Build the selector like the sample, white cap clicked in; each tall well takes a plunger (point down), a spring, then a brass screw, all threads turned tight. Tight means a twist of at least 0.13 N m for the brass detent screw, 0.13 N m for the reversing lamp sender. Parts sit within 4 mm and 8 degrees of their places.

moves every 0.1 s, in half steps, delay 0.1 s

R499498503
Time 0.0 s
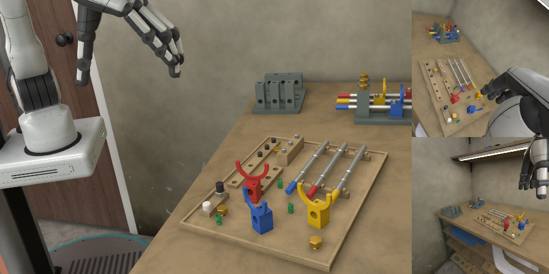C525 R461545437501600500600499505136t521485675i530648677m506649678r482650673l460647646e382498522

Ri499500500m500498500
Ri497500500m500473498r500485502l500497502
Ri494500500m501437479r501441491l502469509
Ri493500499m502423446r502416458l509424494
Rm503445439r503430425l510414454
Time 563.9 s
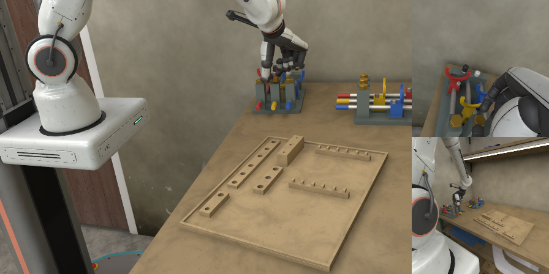C525 R541603570484598511558500581014t525542654i525592656m509562605r486557594l470555584e455481520

R501498502502420504500
R499498503502416504500
R497498503501416502500
R497500503499418503500
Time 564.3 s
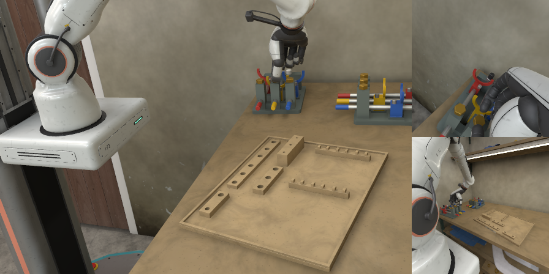C525 R541603570481598500500500600014t525542654i525592656m509562605r486557594l470555584e469495523

R496500502498418505500
R496500502498422505500
R496500502497440503500
R496504502497462503500
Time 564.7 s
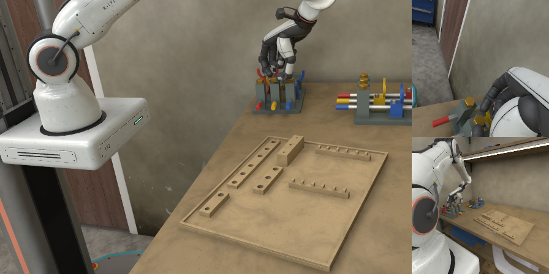C525 R541603570485598489444500583014t525542654i525592656m509562605r486557594l470555584e478510531

R496504502499478503500
R496506502499490503500
R497502499498496501500
R497500499498498501500
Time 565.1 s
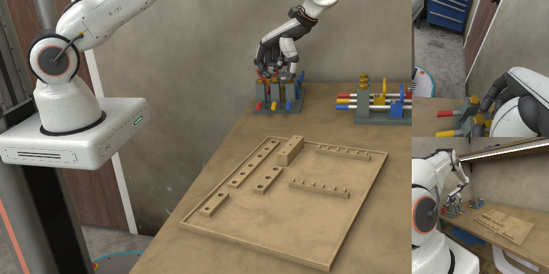C525 R541605570485598486432500574014t525542654i525592656m509562605r486557594l470555584e480515533

hold
hold
Rt500502500i500497500
R495498498500502500500t500504500i500495500
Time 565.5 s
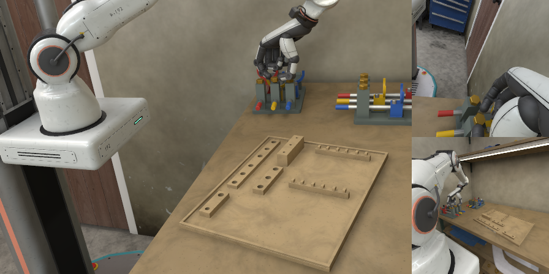C525 R541605570485598485432501573013t525542654i525592657m509562605r486557594l470555584e480516533

hold
R497498499500502500500t500503500i501495500
Rt500497500i501495500
R497500499500508500500t500497500i501495500
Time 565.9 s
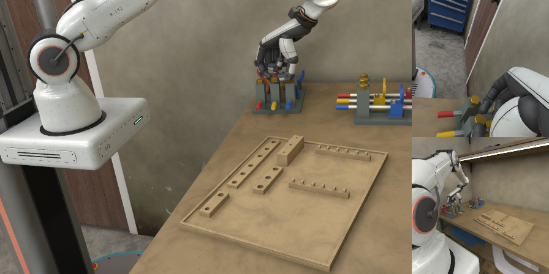C525 R541605570485598486433500574007t525545654i526586657m509562605r486557594l470555584e480515533

R497500499502540499500i500495500
R500498496501572497500t500505499i500496498r500500499
R498496492501588497500t501515495i502488493m500500497r500500496l500501497
R499496494503592497500t503524490i504480487m500500495l501501496
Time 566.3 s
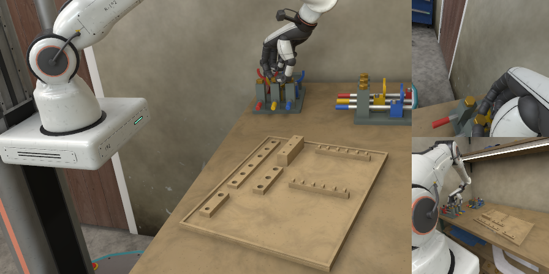C525 R541605571479598493472501596006t524545654i526583656m509562604r486557593l470556584e475503526

R497496495503594497500t503524489i504478487r500500496
R496494495502592495500t503524489i504477487m500500495r500500496l501501496
R494494496502590495500t503524489i503477486m500500496r500500496
R492494497502590495500m500500496r500501496l501501497
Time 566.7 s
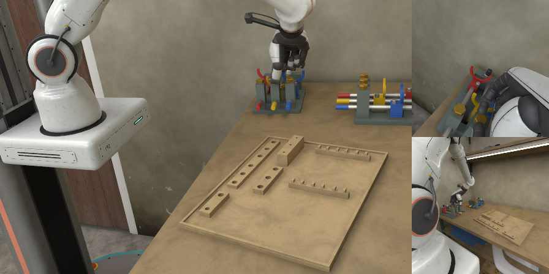C525 R541605570480598508541501591004t524547654i527582657m509562598r486557587l470557578e460485520

R494496496500590496500m500500496r500501496l500501497
R494496496500590496500m500500496r500501496l500501497
R491496495497584495500m500500496r500501496l500501497
R491496495497578495500m500501496r500501497l500501497
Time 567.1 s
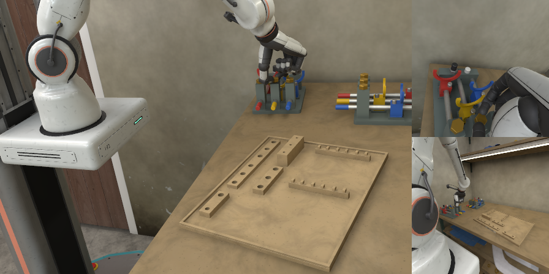C525 R541605570490598519589501546004t524547654i526583657m509562593r486558583l470558575e445475521

R492496497498554496500
R495496498498524496500m500502498r499502498
hold
hold
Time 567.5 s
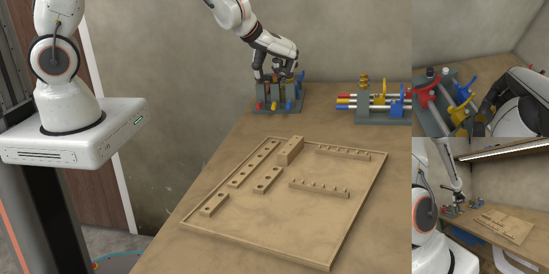C525 R541605570496598521598499522005t525547654i526583657m509564589r486560580l469559573e441473523

Rt503522490i505478487r500501499
Rt501511495i502489494
R495496498500494500500t499500500i501500500r500499500
R496496500500470500500t499499500i500501500r500499500
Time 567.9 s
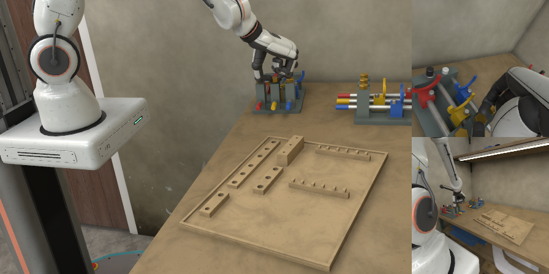C525 R541605570495598520596500527006t525547654i526585658m509564589r486559580l469559572e441473523

R498498501500446500500t500498500
R499498503500432500500t500497500i500500499
R499498503501420502500t500496500i500502499
R499498503501414502500t500494500i500506499m500498507r500498503l500499502
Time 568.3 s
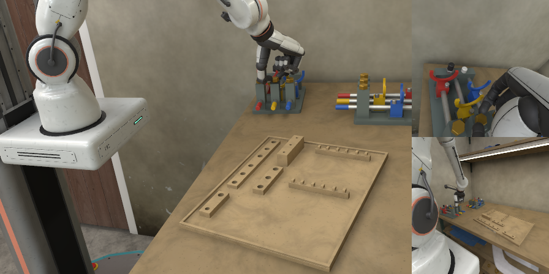C525 R541605571487598514574500567010t525544654i525587657m509564589r486559580l469559572e449477521

R500498500501412502500t500496500i499507499m500499508r500498509l501497508
R500498500502414504500t500499501i499504500m500500508l500498505
R498500501502414504500i499500500m500500508l500499503
R498500501502414504500t500501500m500499507r500500503l501498504
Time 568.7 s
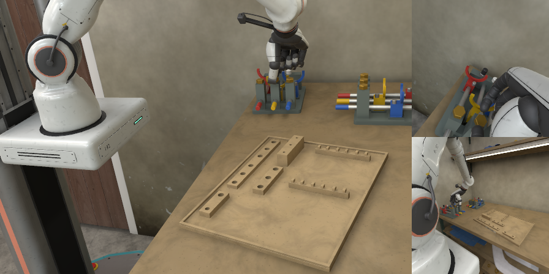C525 R541605570482598503517501599016t525541655i524593656m509563599r486557589l469557578e464489522

R496498502500414504500i500499500m500499505r500500503
R496498502500412504500m500500503r500500503l501499504
R497500503500414504500m500500502r500500503
R496500502498426505500l500501502
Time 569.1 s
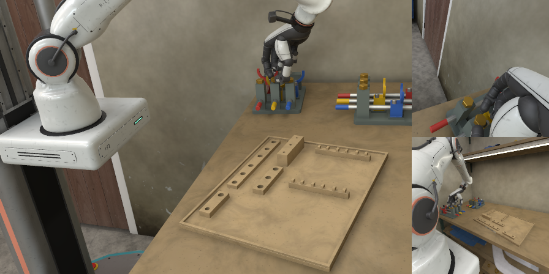C525 R541605570484598491453500588014t525541654i524592657m509562605r486557592l470555583e476506528

R495500503498448505500
R496500502497472503500
R496500500497488503500
hold
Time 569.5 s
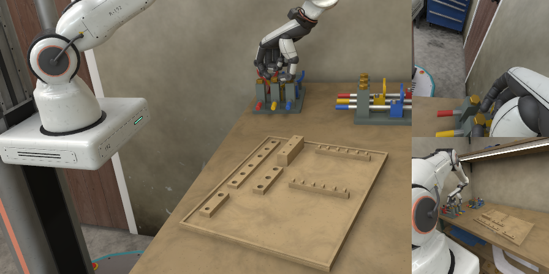C525 R541605571486598486432500573014t525541654i524592657m509562605r486557593l470555584e480515533

hold
R497498499
Rt500504500i501495500
hold
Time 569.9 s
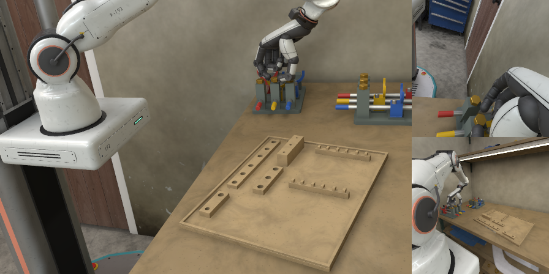C525 R541605571485598486432500573013t525542654i525591657m509562605r486557593l470555584e480516533

Rt500504500i501495500
R497498499499502498500t500498500i500495500
Ri500495500
R497498499500502500500i500495500
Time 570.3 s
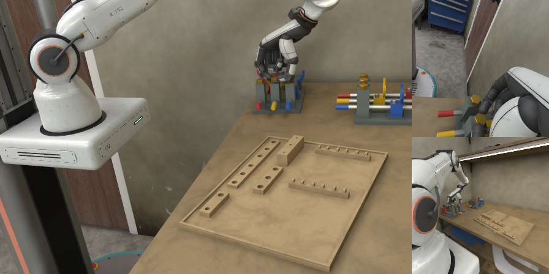C525 R541605571485598485433501574009t525543654i525585657m509562605r486557593l470555584e480515533

R499498498502520499500t500503499i500497498
R500498496502554499500t501513495i502489493m500500497r500501497l501500498
R499496494502580499500t502522491i504481489m500499495r500500496l501501496
R499496494501590497500t503524489i505478487r500500496
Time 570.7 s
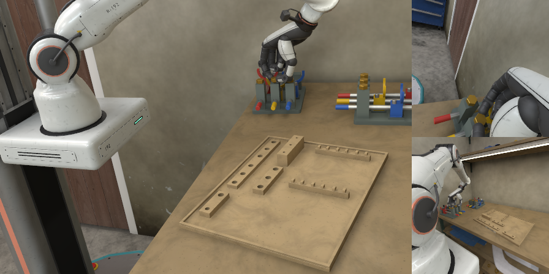C525 R541606571480598491463501593005t524546653i526583656m509561602r486557591l470556582e476506528

R497494495503592497500i504478488m500500495r500500496l501501496
R496494495502592495500t503523490i505478488m500500495r500500496l501501497
R496494495502590495500r500501496l501501497
R494496496502590495500i504478487m500500496r500501496l500501497
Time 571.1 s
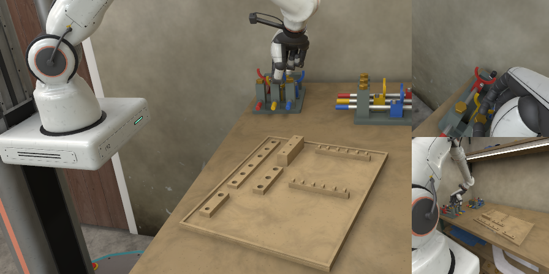C525 R541606570479598505530501595004t524546654i526582656m509561596r486557586l470557578e463488521

R494496496502592495500m500500496r500501496l500500497
R492496497500592496500t503524489m500500496r499501496l500501497
R490496498498590496500m500501497r499501497l500501497
R490496498498582496500
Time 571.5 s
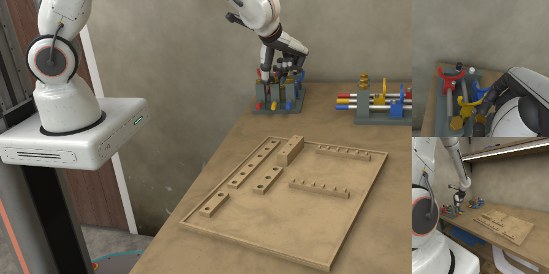C525 R542605570488598518585501553004t524547654i526582656m509561592r486559581l470558574e447476521

R490496498498570496500m500502498r500502498l500501498
R492496497498542496500
hold
hold
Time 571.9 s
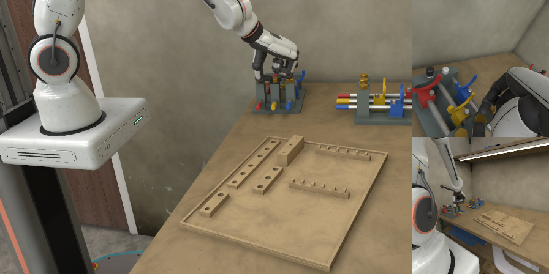C525 R542605570495598521598500522004t524547654i526583657m509563590r486560580l469559572e441473523

hold
Rt503521489i504478487m500501499r499501499
Rt502511496i502489495
R494496501499498498500t499500500i500499500m500499500r500499500
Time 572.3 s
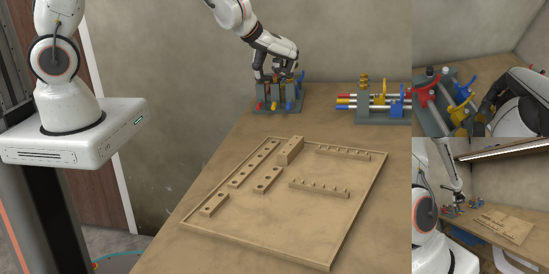C525 R542605570495598520597500523005t525547654i527583657m509564589r485561579l469560572e441473523

R494496501499496498500t500499500i499501500m500499501r501499500
R496496502500490500500t500498500
R498498501500482500500t500498500i500500499
R497496499500472500500t500496500i500502499
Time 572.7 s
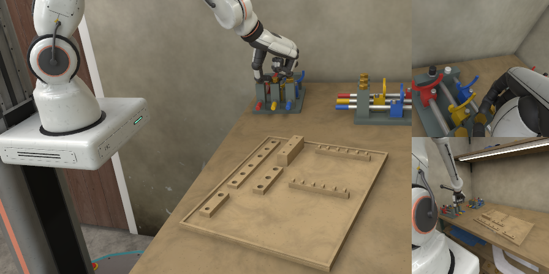C525 R541605570494598519595500530008t524545654i526586657m509563590r487560579l469560572e442473523

R498496501500452500500t500494500i499507499m500499506r499500505l500499502
R501496502501430502500t500497500i499507499m500499508r499498505l501497507
R503498501501422502500i499504499m500500509r499498510l500498505
R502498499503420501500i499500500m500500509l501498508
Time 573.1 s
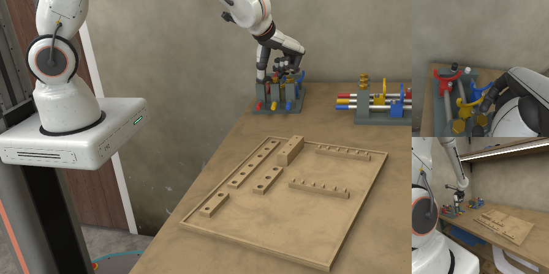C525 R541605570486598513571500570015t524541654i525593656m509562598r486558586l469557577e450478521

R500498500503420503500i500498500m500500507r500499506
R500498500502420504500m500500503r500500503l501499506
R499498503502420504500i500499500m500500502r500500503l500500503
R497498503502422504500l501500502
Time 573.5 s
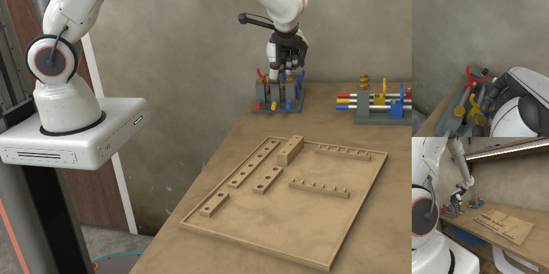C525 R541605571481598503517500599014t524541654i524592656m509562604r486557592l469556584e464489522

R496500502500420504500
R498500501499420503500
R499500503499420503500
R497498503498424505500
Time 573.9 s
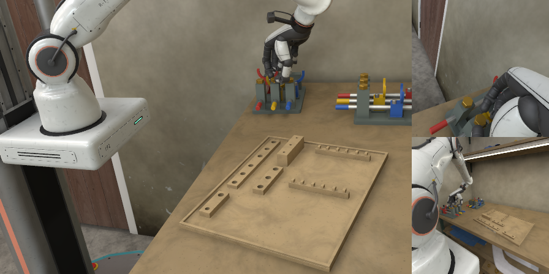C525 R541605570484598492457500590014t524541654i524592656m509562605r486557594l470556585e476505528

R496500502497444503500
R496502502497466503500
R496500500497484503500
hold
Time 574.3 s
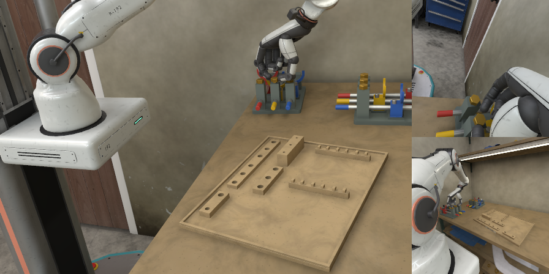C525 R541605571486598486432500574014t524541654i524592656m509562605r486557594l470556585e480515533

hold
Rt500502500i500497500
Rt500505500i500495500
hold
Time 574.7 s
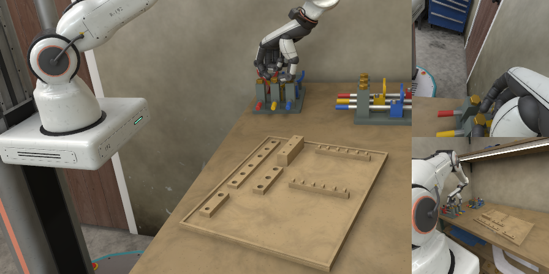C525 R541605571485598486432500574011t524543654i525589657m509562605r486557594l470556585e480516533

R497498499500502500500i500495500
Rt500497500i500495500
R496498500500508500500i500495500
R497498497499540498500t501503499i501496498l500500499
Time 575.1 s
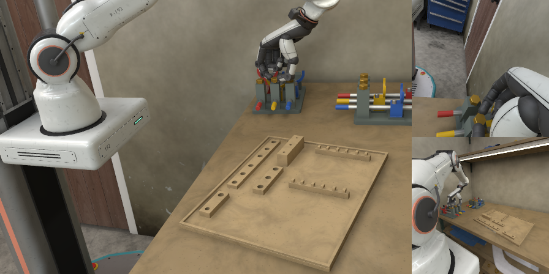C525 R541606571484598486438501578009t524542655i525584657m509562605r486557594l470556585e480515533

R500498496501572497500t502514495i503489493m500500497r500500497l500500497
R499496494503588497500t503523490i504481488m500499495r500500496l501500496
R497496495503592497500t503524488i504479487r500500496l501501496
R496496495503590497500t503524489i504478487m500500495r500500496l501501496
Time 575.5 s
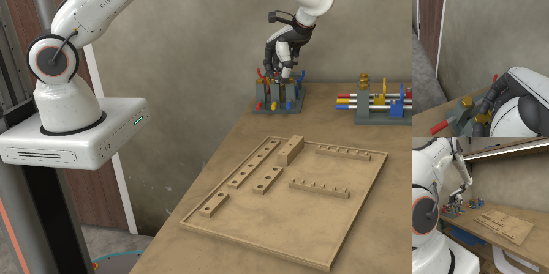C525 R541606570479598496490502600004t525546654i526583655m509561601r486557590l470556581e471498524

R496494495503590497500m500500495r500501496l501501496
R494494496502592495500r500501496
R492496497502590495500i504478487m500500496r500501496l500501497
R492496497500592496500m500500496r500501496l500501497
